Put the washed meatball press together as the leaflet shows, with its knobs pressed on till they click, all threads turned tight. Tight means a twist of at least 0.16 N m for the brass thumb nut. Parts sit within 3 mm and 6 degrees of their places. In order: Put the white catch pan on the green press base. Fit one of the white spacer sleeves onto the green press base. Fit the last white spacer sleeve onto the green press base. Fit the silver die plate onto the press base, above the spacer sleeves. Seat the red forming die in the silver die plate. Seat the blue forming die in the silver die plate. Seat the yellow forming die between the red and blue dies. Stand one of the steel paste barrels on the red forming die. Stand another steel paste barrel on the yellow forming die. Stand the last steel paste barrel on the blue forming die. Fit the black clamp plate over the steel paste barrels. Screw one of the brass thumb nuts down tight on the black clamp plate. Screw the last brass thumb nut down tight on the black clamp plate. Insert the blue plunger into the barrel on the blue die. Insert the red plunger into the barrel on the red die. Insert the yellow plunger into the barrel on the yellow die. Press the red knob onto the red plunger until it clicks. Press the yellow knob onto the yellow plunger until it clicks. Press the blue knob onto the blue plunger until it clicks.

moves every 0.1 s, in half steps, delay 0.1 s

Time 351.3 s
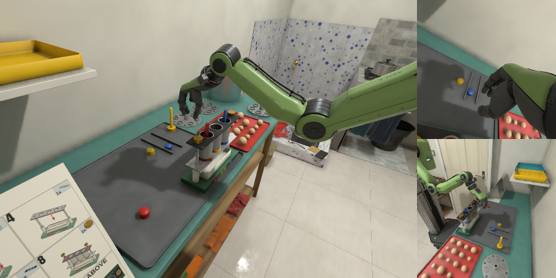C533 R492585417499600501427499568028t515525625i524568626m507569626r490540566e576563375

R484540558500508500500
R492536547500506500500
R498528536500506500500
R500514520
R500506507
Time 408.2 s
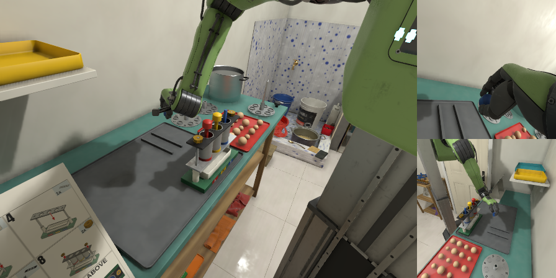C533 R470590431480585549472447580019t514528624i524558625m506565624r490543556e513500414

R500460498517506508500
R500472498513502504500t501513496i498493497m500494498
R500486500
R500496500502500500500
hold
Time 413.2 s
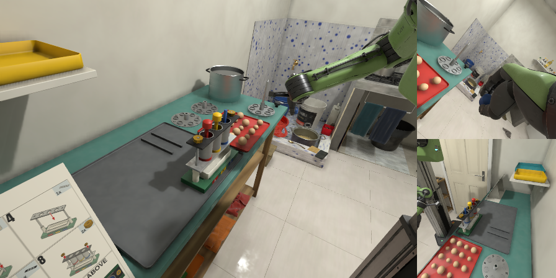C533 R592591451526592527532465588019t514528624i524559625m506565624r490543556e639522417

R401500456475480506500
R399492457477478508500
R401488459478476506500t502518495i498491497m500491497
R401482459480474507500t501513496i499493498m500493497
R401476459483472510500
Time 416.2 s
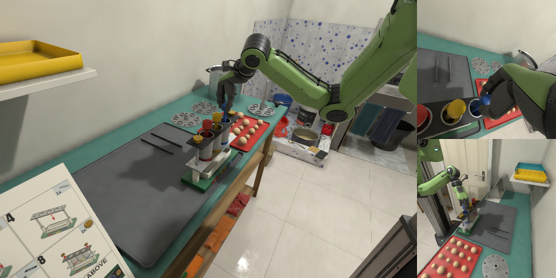C533 R521578421500600497464503593020t514527624i524559625m507565624r490543556e598558395

R498512499500498500500
R501512498500498500500
R501508498500498500500
hold
Rt503516496
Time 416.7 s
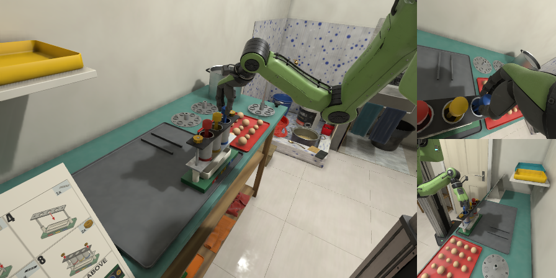C533 R521580421500600497462503593020t514527624i524558625m507565624r490543556e599559394

Rt503518495i498492497m499492497
Rt503521493i498490496m499490496
Rt504532488i497485494m499485494
R502502501t505534485i497483493m499484493
R500506500t504532487i497484494
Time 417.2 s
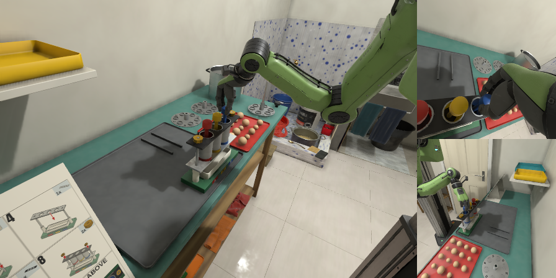C533 R521581421500600497462503593018t515528624i524558625m506565624r490543556e599559394

R500510500500498500500t505535485i496482493m499482492
R500514500t504535485
R502518501500498500500
R500522503498498499500
R500526503498498499500
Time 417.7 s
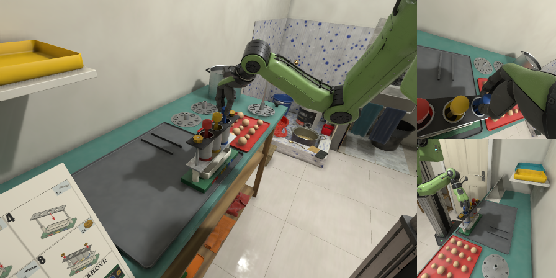C533 R521581421499600497461502592017t515529624i525557625m505564623r490543556e600559394

R500526503498498499500i495482492m500484494
R503526502
hold
hold
R502512501498500499500t503526491i499487495m501489497
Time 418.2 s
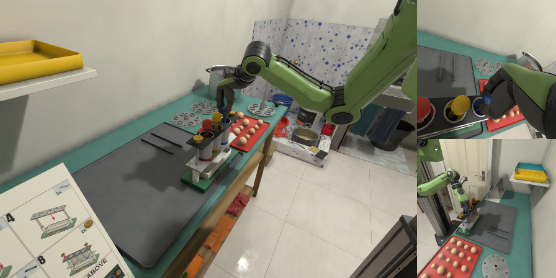C533 R520582421499600498459502591017t514529624i522557625m505564623r490543556e601559394

R500500500500500500500t501508498i500496499m500496499
R499500502t500499500i500501500m500501500
Rt500498500i499502500m499502500
Rt500498500i499504500m500503500
R501498498t500497500i499506500m500504500
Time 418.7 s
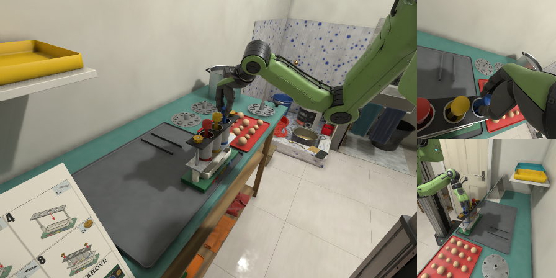C533 R520581421499600498459502591023t514526624i523560625m504567624r490543556e601559394

R500484500500504500500t501490500i500517500m501512501r500498505
R500468500500506500500t501492500i501514500m501510501r500499505
R505452496502510501500t501495500m501506501r500499505
R513440492502510501500m501499501r500499506
R530440483504506501500
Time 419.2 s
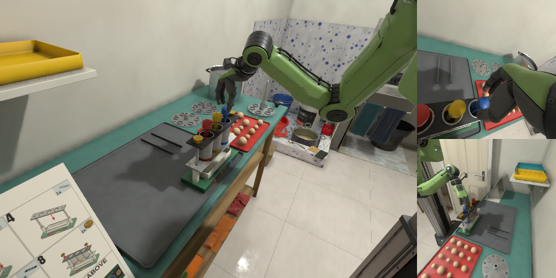C533 R522572420498600498465501594043t515518624i523575625m506577625r490541562e598558396

R546446475509500502500t500501500r500499504
R554458471510494503500
R552466471509492502500
R539476474507492500500
R527484480506492499500
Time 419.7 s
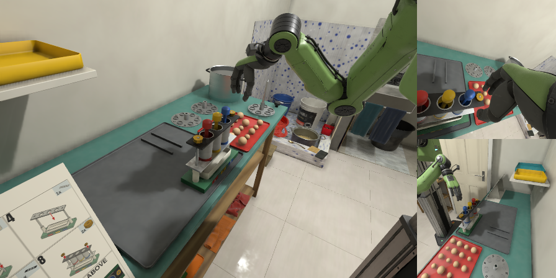C533 R533562414496600506462493592042t515518624i523575625m506575626r490540566e605555400

R513492490
hold
hold
hold
hold
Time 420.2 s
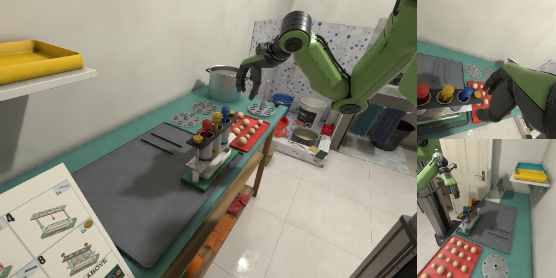C533 R535561412496600507460492591042t515518624i523575625m506575626r490540566e609554401

hold
hold
hold
hold
hold
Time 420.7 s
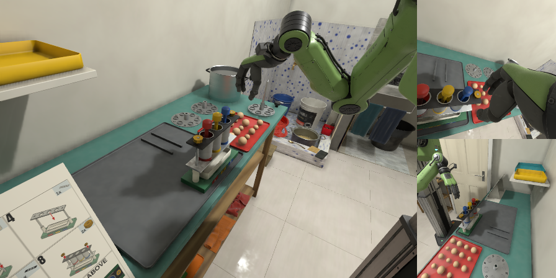C533 R535561412496600507460492591042t515518624i523575625m506575626r490540566e608554400

done
